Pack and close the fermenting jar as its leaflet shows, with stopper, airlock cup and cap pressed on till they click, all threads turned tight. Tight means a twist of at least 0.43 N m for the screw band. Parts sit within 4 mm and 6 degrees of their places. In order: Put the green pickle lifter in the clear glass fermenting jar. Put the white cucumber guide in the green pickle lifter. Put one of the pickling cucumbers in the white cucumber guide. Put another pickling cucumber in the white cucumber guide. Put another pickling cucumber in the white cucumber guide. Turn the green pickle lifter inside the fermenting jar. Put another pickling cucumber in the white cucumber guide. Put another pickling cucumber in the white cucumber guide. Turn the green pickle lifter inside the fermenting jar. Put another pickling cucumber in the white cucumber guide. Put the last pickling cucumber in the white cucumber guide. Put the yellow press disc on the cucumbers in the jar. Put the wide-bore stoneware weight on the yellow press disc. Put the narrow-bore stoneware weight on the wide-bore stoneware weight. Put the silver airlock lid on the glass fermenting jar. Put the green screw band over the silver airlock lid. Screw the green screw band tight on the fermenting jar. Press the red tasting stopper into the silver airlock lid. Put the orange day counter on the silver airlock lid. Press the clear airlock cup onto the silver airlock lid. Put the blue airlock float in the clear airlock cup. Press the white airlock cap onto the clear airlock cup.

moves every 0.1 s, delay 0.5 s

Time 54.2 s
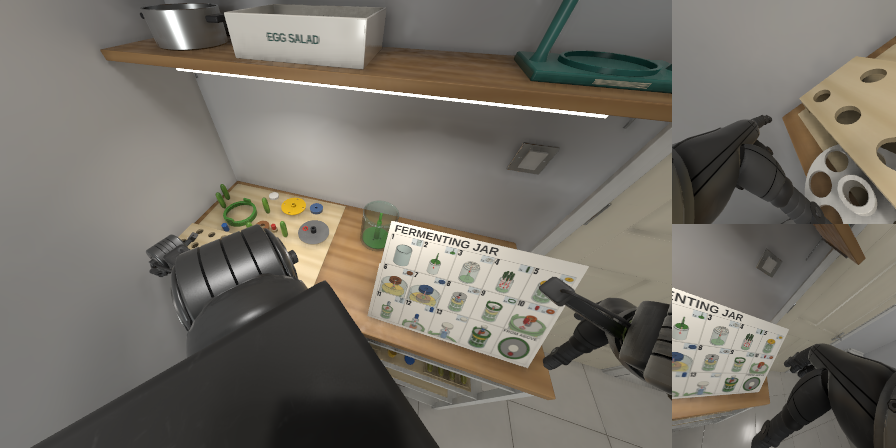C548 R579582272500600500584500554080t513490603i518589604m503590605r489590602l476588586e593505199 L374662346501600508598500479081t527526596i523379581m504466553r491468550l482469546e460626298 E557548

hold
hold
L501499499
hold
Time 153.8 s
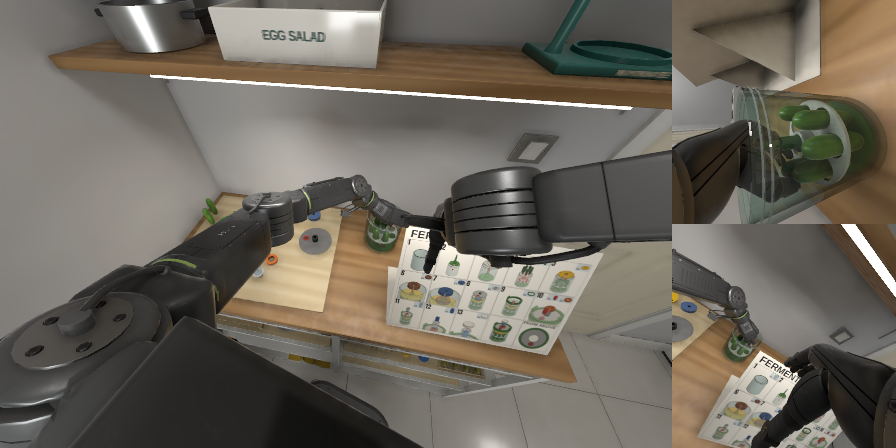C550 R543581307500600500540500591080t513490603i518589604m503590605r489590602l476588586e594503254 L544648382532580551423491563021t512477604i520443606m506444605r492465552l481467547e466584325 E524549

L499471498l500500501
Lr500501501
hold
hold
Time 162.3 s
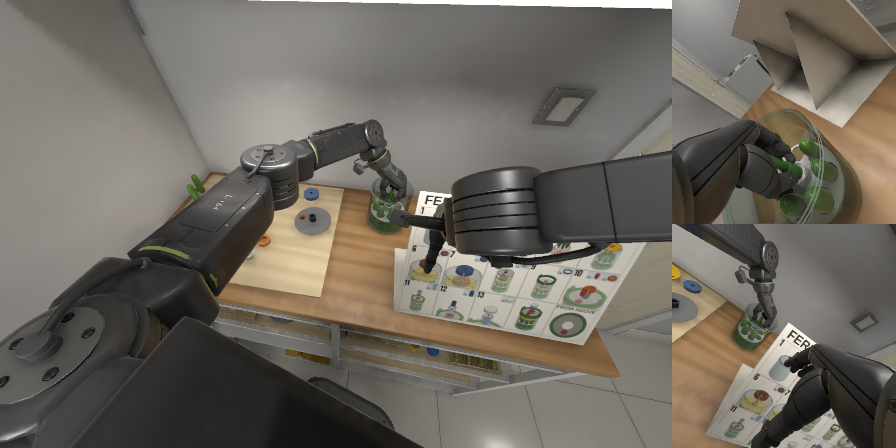C550 R543581307500600500540500591080t513490603i518589604m503590605r489590602l476588586e594504254 L541617374500600500406500534008t512471603i521452605m504450605r492465547l482465542e471563330 E524549

L499499498500470499500e472488505
L499498498500463499500
L499498498500459500500
L500498497500455499500
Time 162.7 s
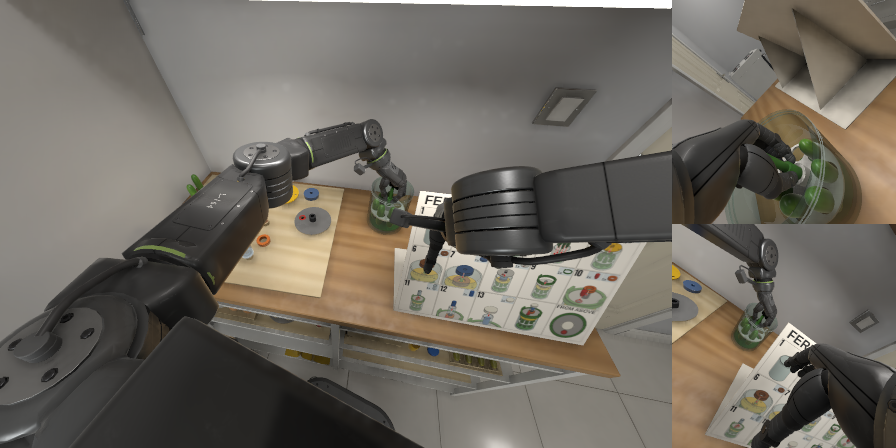C550 R543581307500600500540500591080t513490603i518589604m503590605r489590602l476588586e594504254 L541617374500600500403500525008t512471603i521452605m504450605r492465547l482465542e467562331 E524549

L500498497500454499500
L501497497500453499500e508459498
L500498497500453499500
L500497497500452499500e516478497
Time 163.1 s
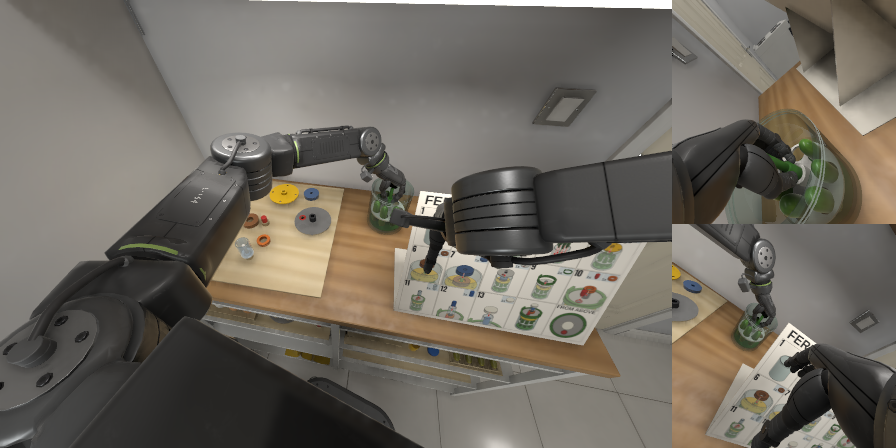C550 R543581307500600500540500591080t513490603i518589604m503590605r489590602l476588586e594504253 L541617374499600500401499489008t512471603i521452605m504450605r492465547l482465542e458557332 E524549

L500498498500452499500
L501497499501452499500
L501497499501452499500
L501497499501455500500e530498495
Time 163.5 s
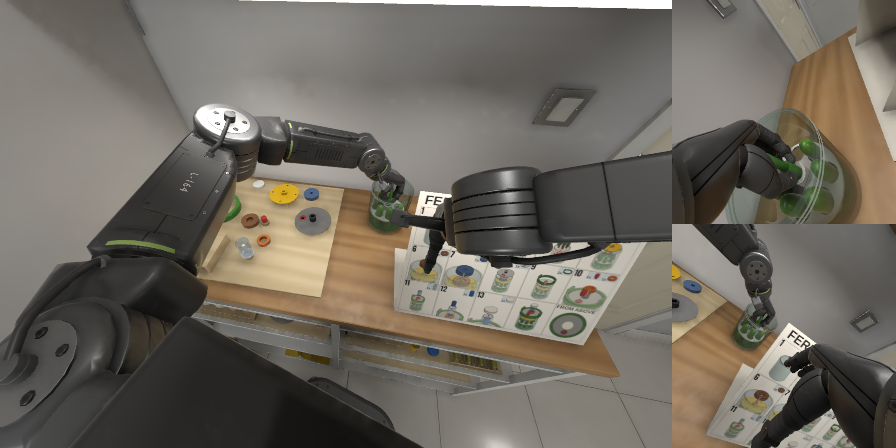C550 R543581307500600500540500591080t513490603i518589604m503590605r489590602l476588586e594504254 L541617374499600500414499449008t512471603i521452605m504450605r492465547l482465542e457549332 E524549

L500498499501459500500
L500498499500465500500
L499499499500471500500
L499499498500478500500
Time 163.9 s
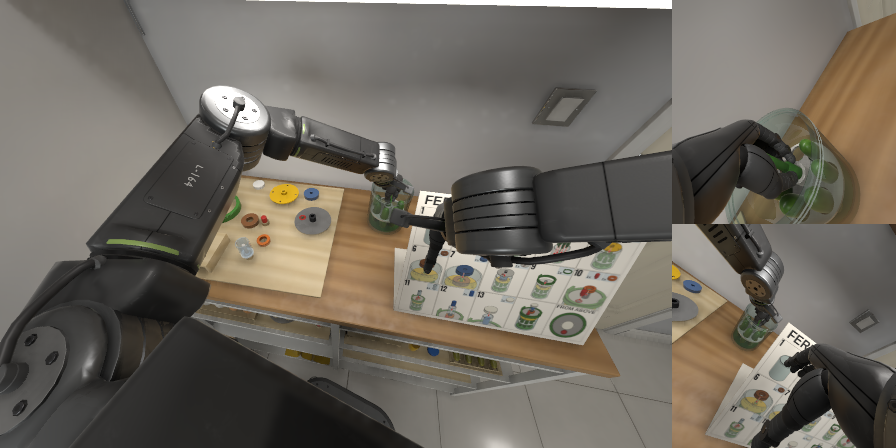C550 R543581307500600500540500591080t513490603i518589604m503590605r489590602l476588586e594504254 L541617374500600500454500411008t512471603i521452605m504450605r492465547l482465542e463543331 E524549

L499499498500484501500
L500498498500490501500
L500498498
L500498498500498500500
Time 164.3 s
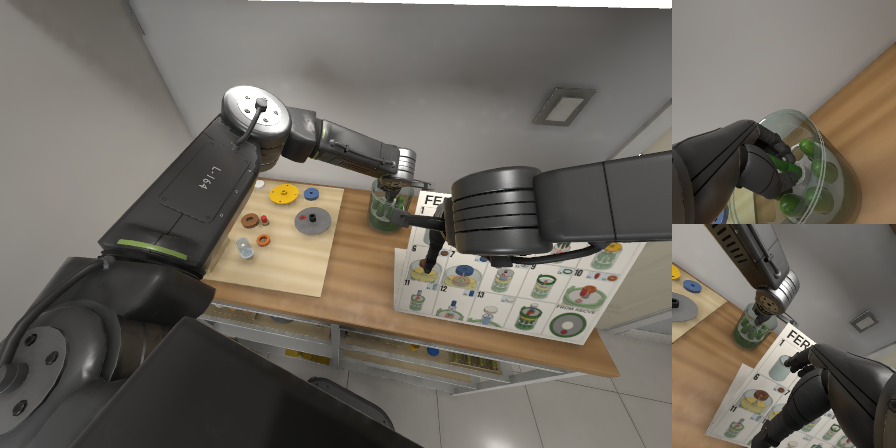C550 R543581307500600500540500591080t513490603i518589604m503590605r489590602l476588586e594504254 L541616374501600500488500401008t512471603i521452605m504450605r492465547l482465542e469542330 E524549

hold
hold
hold
L499500499
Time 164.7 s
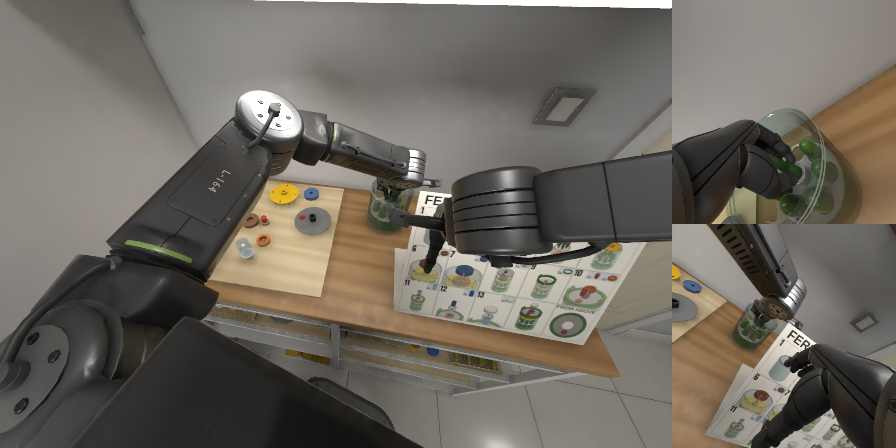C550 R543581307500600500540500591080t513490603i518589604m503590605r489590602l476588586e594504254 L541617374500600500506500400008t512471603i521452605m504450605r492465547l482465542e474544329 E524549

L499501499
L499502499
hold
hold
hold
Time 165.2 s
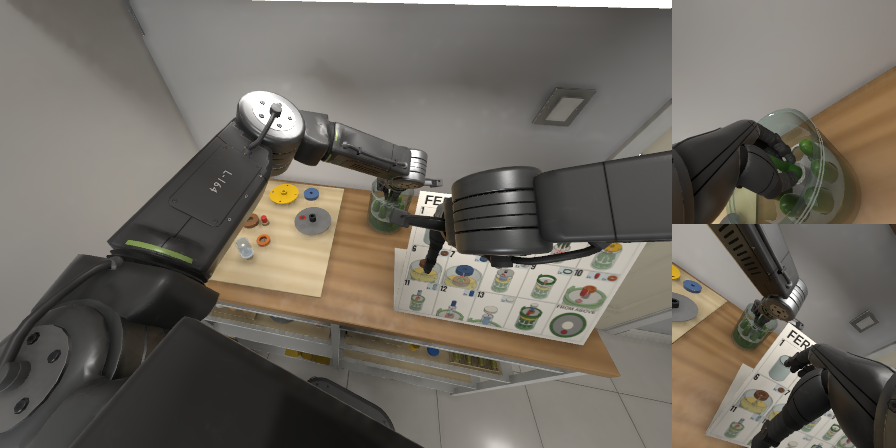C550 R543581307500600500540500591080t513490603i518589604m503590605r489590602l476588586e594504254 L541616374500600500507500400008t512471603i521452605m504450605r492465547l482465542e474544329 E524549

hold
Lt500492498i499504499m500504499
Lt500501500i500501500m500501500
Li500499500m500499500
